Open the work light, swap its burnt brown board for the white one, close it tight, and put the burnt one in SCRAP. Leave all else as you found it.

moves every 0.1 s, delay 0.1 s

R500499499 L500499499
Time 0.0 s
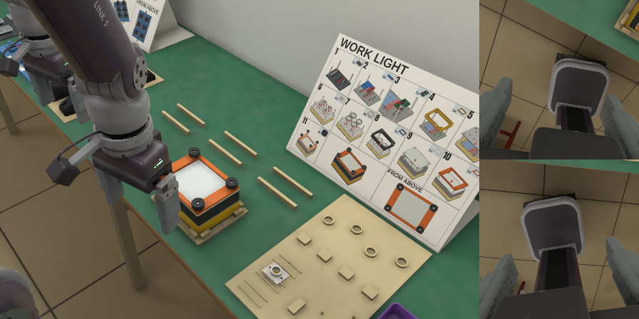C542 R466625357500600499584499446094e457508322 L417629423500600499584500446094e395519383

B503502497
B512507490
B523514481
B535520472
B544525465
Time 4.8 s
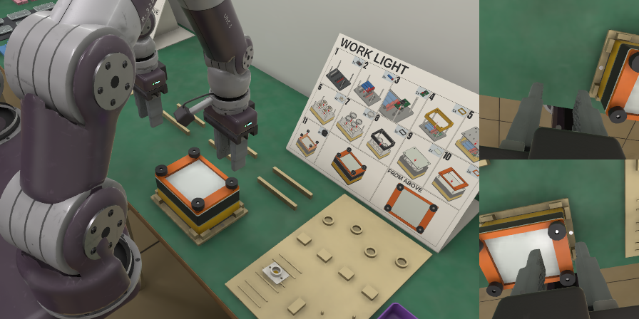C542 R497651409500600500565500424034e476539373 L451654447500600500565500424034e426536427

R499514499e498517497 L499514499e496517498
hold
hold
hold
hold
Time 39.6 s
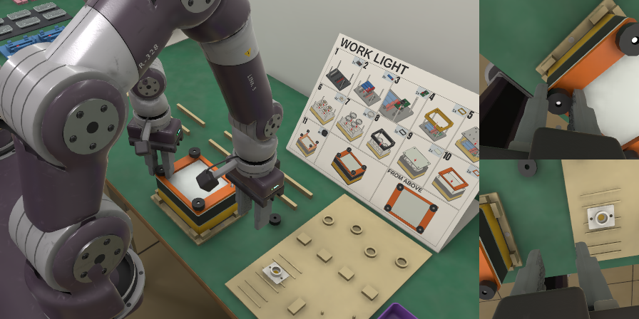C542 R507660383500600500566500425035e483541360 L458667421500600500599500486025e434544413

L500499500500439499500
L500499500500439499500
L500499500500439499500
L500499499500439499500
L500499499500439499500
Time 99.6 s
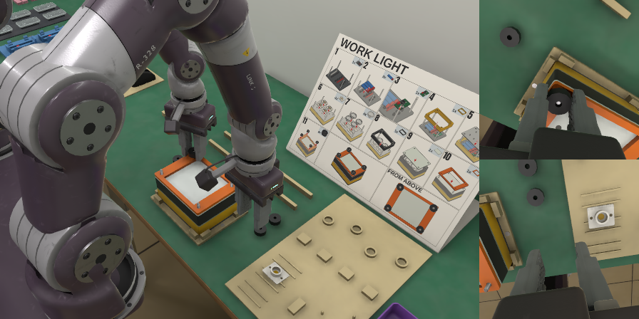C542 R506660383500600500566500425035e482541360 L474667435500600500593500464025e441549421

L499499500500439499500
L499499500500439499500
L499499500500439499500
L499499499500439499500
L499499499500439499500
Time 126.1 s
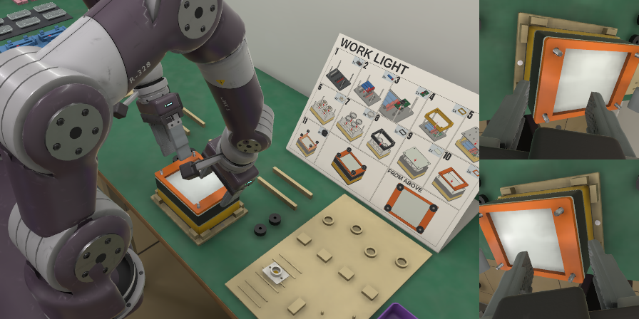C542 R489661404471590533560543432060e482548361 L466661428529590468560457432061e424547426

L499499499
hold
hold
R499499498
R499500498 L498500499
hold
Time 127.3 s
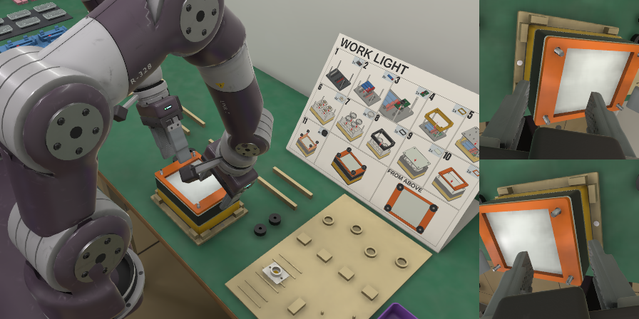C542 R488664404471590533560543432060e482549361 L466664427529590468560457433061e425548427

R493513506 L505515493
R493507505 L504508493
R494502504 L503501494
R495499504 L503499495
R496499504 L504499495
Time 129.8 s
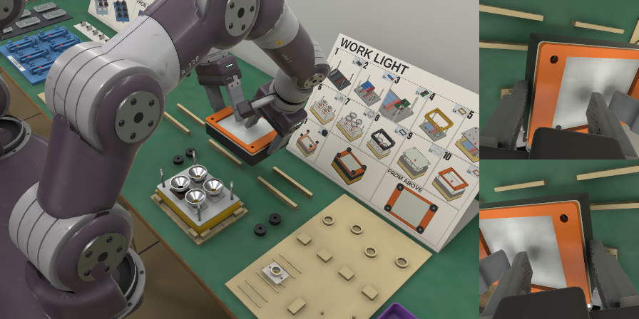C542 R515653432472591530560541431062e494557375 L498654450527591469561459432063e440556437

R505531513 L513531503
R499535508 L507535497
R496535505 L504535495
R495531504 L503531494
R495525504 L503525494
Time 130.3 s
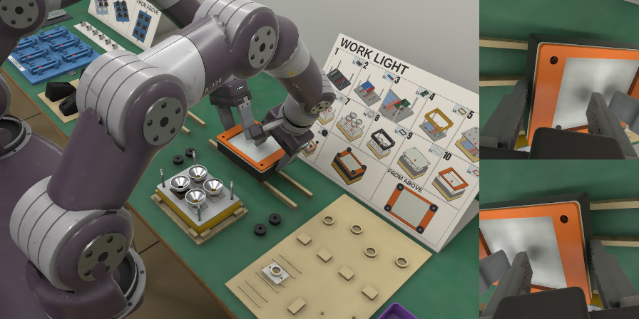C542 R517669434472591530560541431062e498567379 L500670452527591469561459432063e445566441

R495517505 L503517494
R495510504 L503510494498500498500
R496504503 L502504495
R497500502 L501501496
R499499500 L499499499
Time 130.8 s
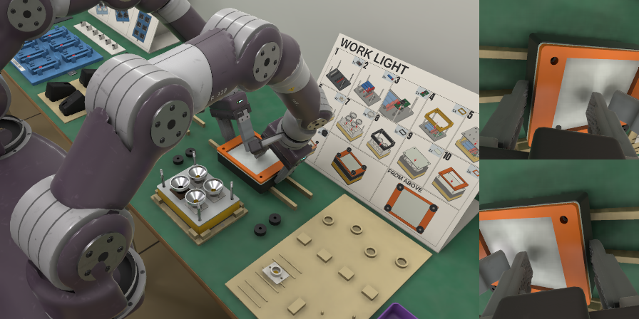C542 R517676434473591531560541432062e500573381 L500677452528591469561459432063e447572442

R501499498 L498499502
R504499496 L496499504
R505499494 L494499505
hold
R500499498501500500500
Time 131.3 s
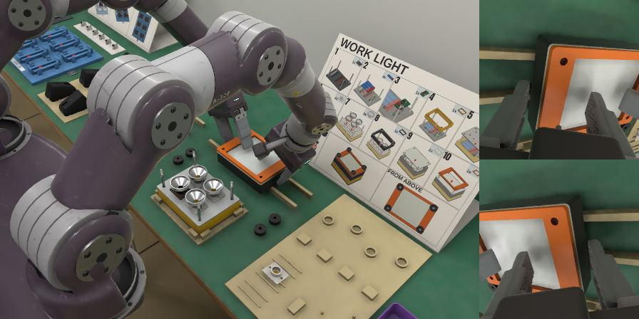C542 R519676432471590532559543432060e501574380 L498677454529590468560457433061e445573444

hold
L499499500
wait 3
L500499500
hold
hold
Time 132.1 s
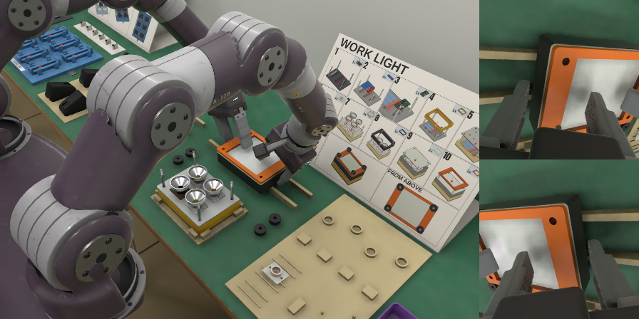C542 R519676432471590533559544433060e501574379 L498677454529590467560456433061e445573444

hold
R501487498 L498487500
R502474496499500499500 L497475502501500501500
R502462494495500496500 L495465503506500504500
R501457491491500492468 L491462501510500508460
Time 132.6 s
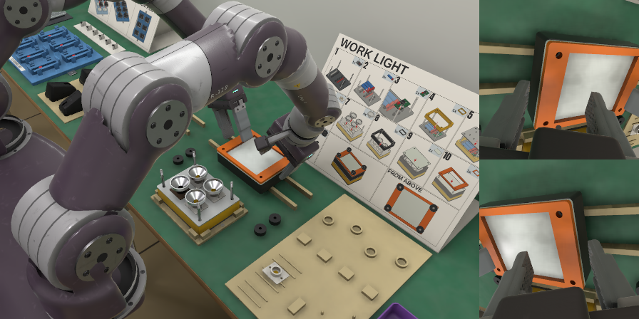C542 R520669431472591532560542432060e500570378 L498670455528591469561458433061e444569443

R497462478489500490500 L483468490512502510460
R492473464488500490500 L475479477512503510469
R487487453489500492500 L468491466510504508500
R483497448491500494500 L465498460508505507500
R482502446492500494500 L464502458507506507500
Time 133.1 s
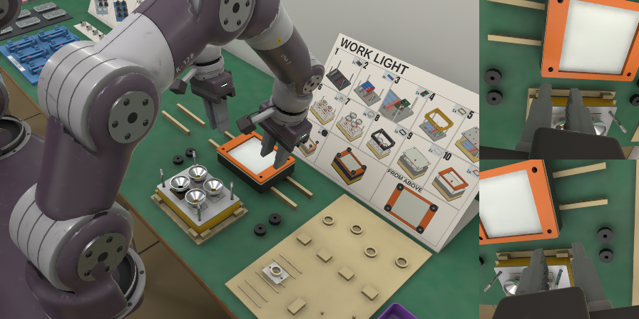C542 R516656413489598514564518426028e489549369 L485659443512598488562483423018e438550428

R482502446492500494500 L464502459507506506500
R482502447492499495500 L464502459507505506500
R483502449493499495500 L465502460506505506500
R486502458494500496500 L472502468504504505500
R490501470495500497500 L480501478503503504500
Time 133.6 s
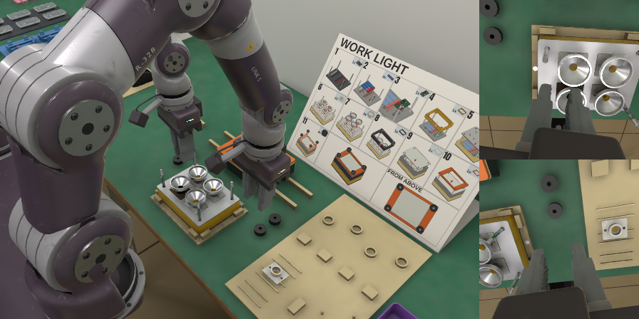C542 R508657389498600504566504425028e482542360 L469660425503600498556497417018e433543416

R494500485 L489501488
R497500495
hold
hold
L499507499
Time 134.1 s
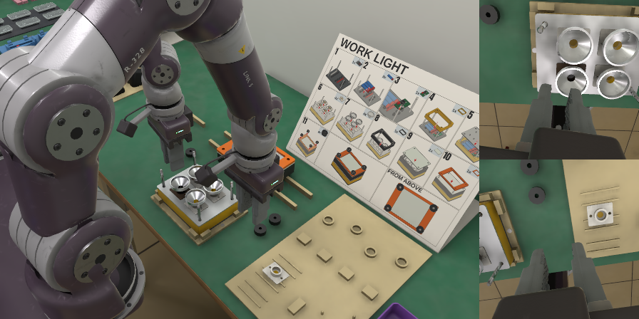C542 R506657383500600500566501425028e480540358 L465661421500600500555500416018e432542412

L499514499
L499518500
L500518500
L499515500
L499511500
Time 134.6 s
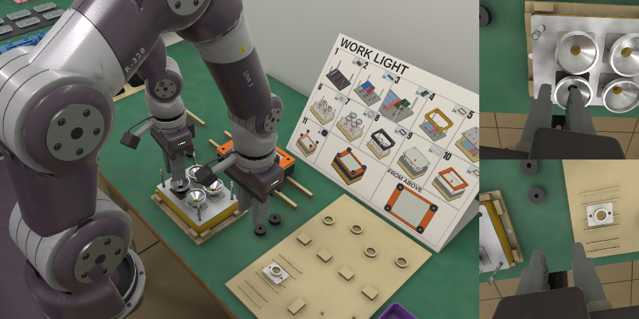C542 R506657383500600500566501425028e480540358 L465669421500600500555500416018e437547413

L499505500
L499502499
hold
hold
L499499500500500500489
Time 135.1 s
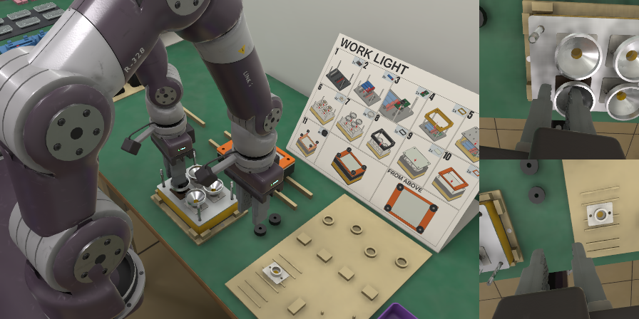C542 R506657383500600500566501425028e480540358 L465671420500600500555500416018e439549413

hold
hold
hold
hold
hold
L499492500
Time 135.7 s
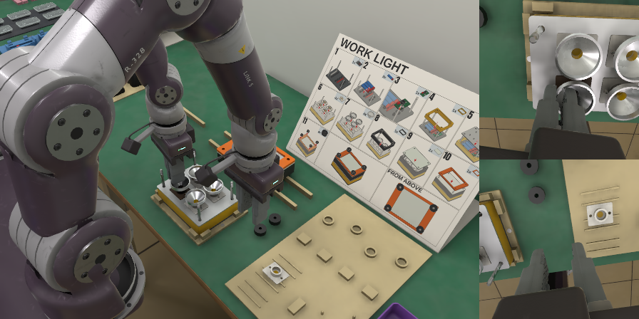C542 R506657383500600500566501425028e480540358 L465671421500600500555500416008e439549413

R498499501 L499483500
R491499506 L499471500
R483500513 L498464502
R474500522 L490468514
R466501530 L481477528
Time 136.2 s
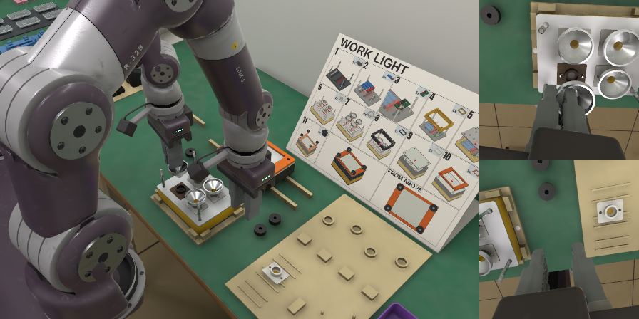C542 R500658388500600500566500425028e477540361 L464657423500600500554500416008e429540412

R462501534 L474488539
R461501534 L470496545
R461501533 L468500547
R462501533 L469500545
R462502532 L474500537
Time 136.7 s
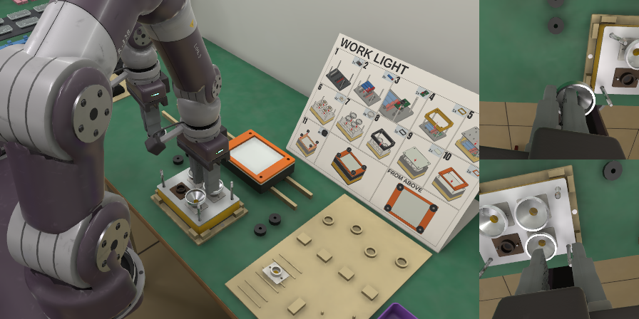C542 R483658405501600500566499425028e469542369 L451654443501600499554498416008e422538421

R464503531 L481499526
R474507522 L490499514
R485511512
R494509504 L499500499
hold
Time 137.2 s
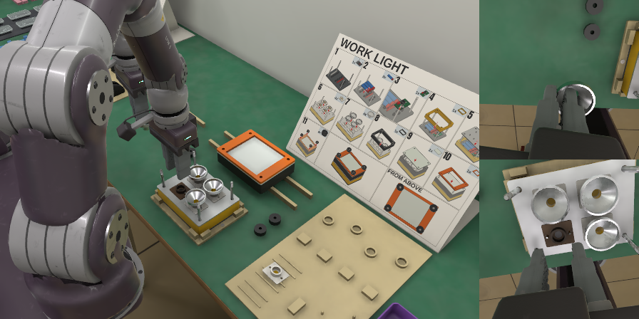C542 R469662417501600500566499425028e461547378 L444654452500600499555499416008e418538426

L499499499501500500500
hold
R500500499
R500508499
R500517499
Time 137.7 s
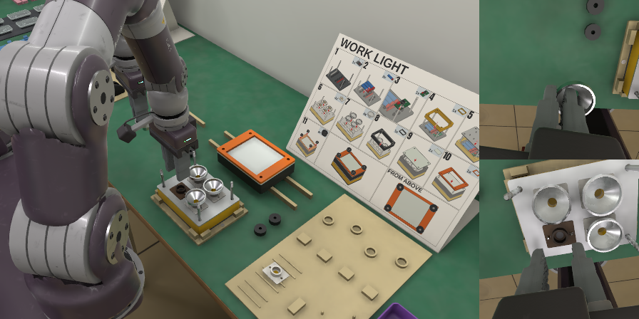C542 R469663417500600500566500425028e462547378 L444654452500600500554500416008e418538426

R500521499
R500521498
R500517498
R500512499
R500506499
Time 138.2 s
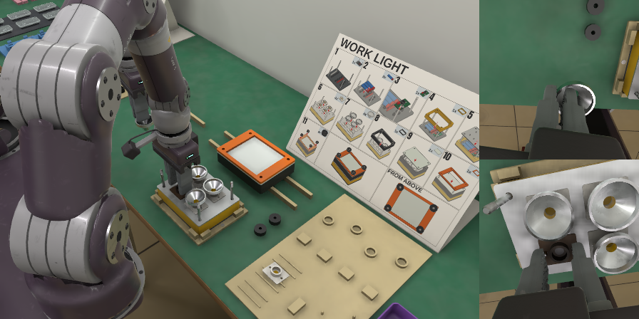C542 R470673416500600500566500425028e463554384 L444654452500600500554500416008e418538426

R500502499
hold
R499500499500500500472
hold
hold
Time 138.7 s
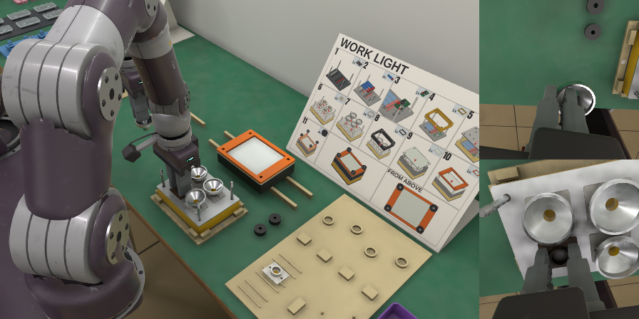C542 R469675417500600500566500425020e463555385 L444654452500600500554500416008e418538426

hold
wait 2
R500493499
R500484499
R500473498
R502466496
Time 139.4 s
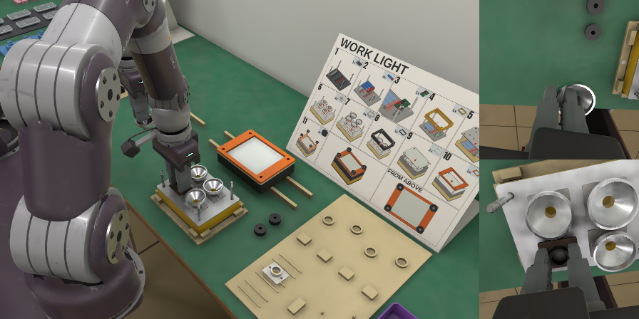C542 R470671417500600500566500425020e462553383 L444655452500600500554500416008e418538426

R512468487
R524477477
R534488469
R539496464
R540499462
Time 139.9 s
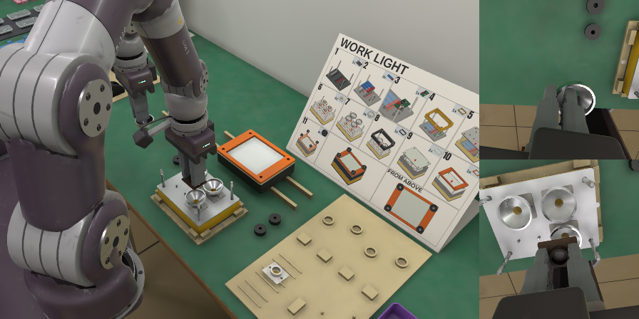C542 R480659407499600501566501425020e466543372 L444654452500600500554500416008e418538426

R539501462
R537507465
R533515468
R523527478
R512537488
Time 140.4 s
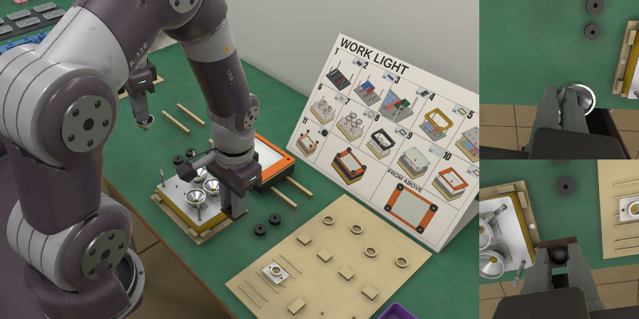C542 R499663389499600501566501425020e478543364 L444654452500600500554500416008e418538426

R505542495
R501541498
R500533498
R499523498
R499512499
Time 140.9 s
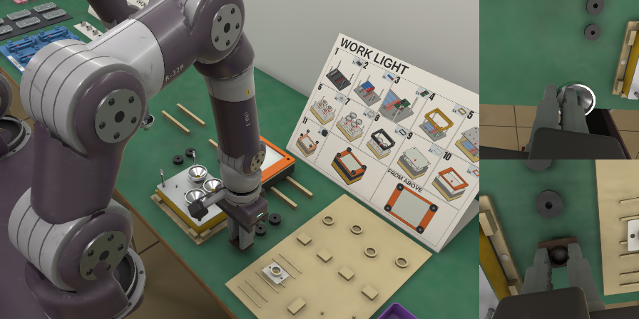C542 R501683387499600500566500425020e488558372 L444654452500600500554500416008e418538426

R499505499500500499510
R500501500500500499508
hold
hold
hold
hold
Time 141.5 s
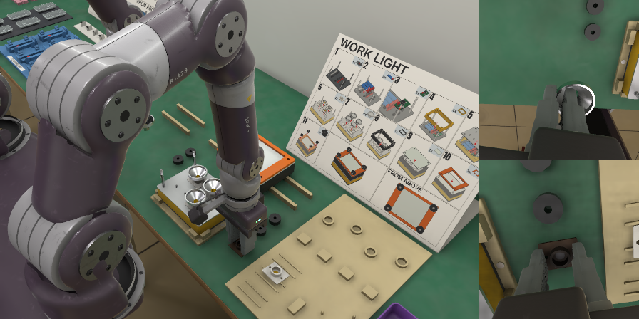C542 R501685388500600500566500425028e489561374 L444654452500600500554500416008e418538426

R499488499
R501476497
R510469488500501500500
R520469479500501500504
R529479470500501500500
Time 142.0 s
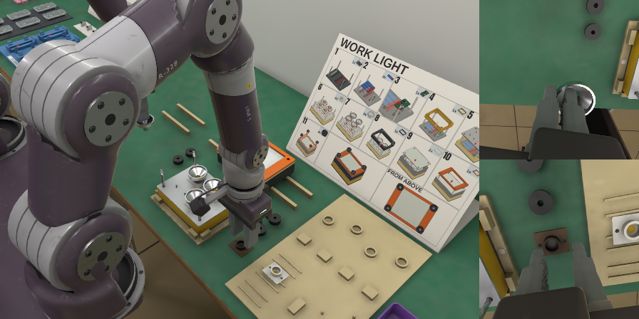C542 R504676385500600500566500424028e487554369 L444654452500600500554500416008e418538426

R533490466
R528497470499501500500
R520499478499501500500
R510499488
R504499495
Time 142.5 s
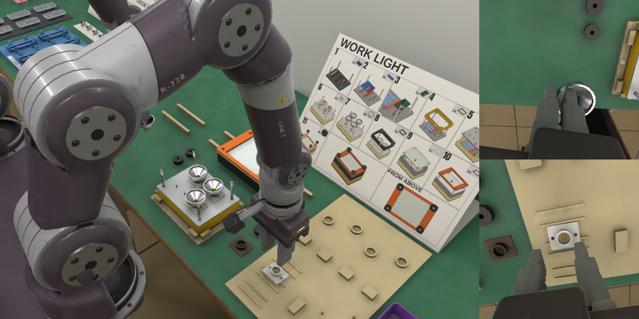C542 R517672371499600501565501424032e494550357 L444654452500600500554500416008e418538426

hold
hold
hold
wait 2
R499499500
hold
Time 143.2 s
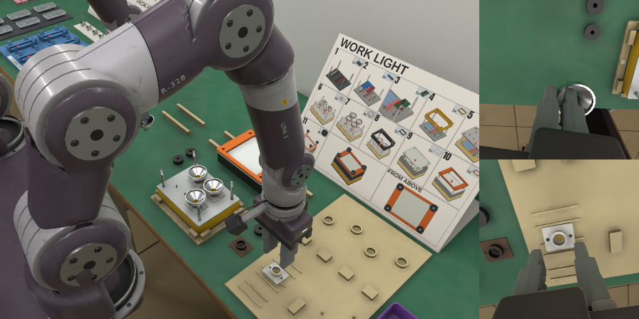C542 R518672371500600500565500424032e494550356 L444654452500600500554500416008e418538426

R500499500
hold
hold
R499508499498501503500
R499517499496501506500
R499522499495500508500
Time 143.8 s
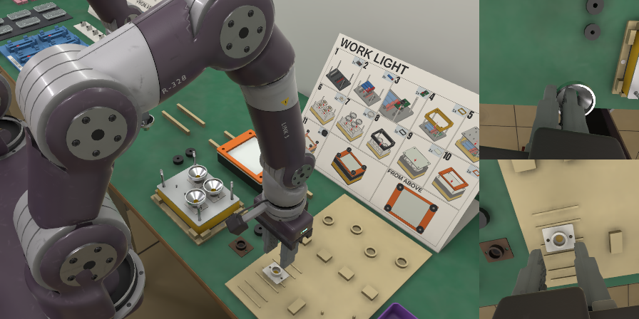C542 R518674371497600498564501423032e497554358 L444654452500600500554500416008e418538426

R499521500496500507500
R498517499
R497511498499500501500
R498505499
R499502500
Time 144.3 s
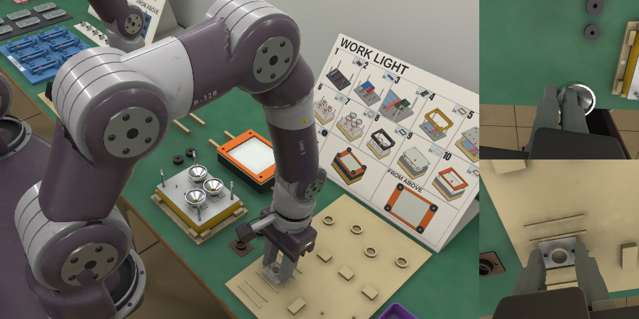C542 R517683370489599493564502423032e502561361 L444654452500600500554500416008e418538426

hold
hold
R499499499500500500468
hold
hold
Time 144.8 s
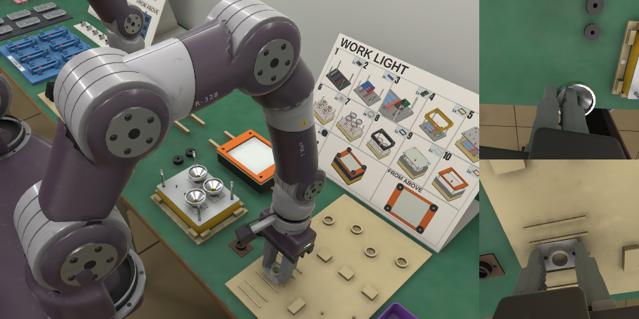C542 R517684370489599493564502423021e503561362 L444654452500600500554500416008e418538426

hold
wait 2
R500488500502500498500
R501475500503500496500
R501461500504500493500 L499499499
R499452502505500492500
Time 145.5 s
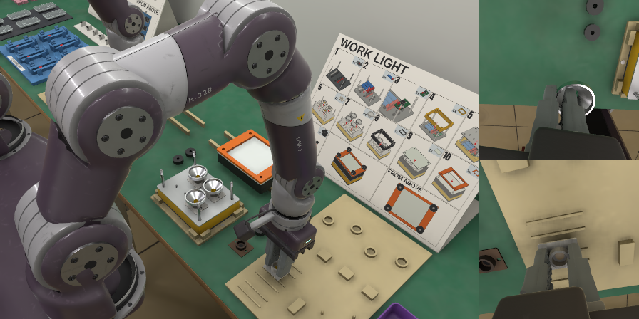C542 R518679371492600495564502423021e500557360 L444654452500600500554500416008e418538426

R491452509504500494500
R482460517
R471476527
R464490534500499502500
R460498537501499502500
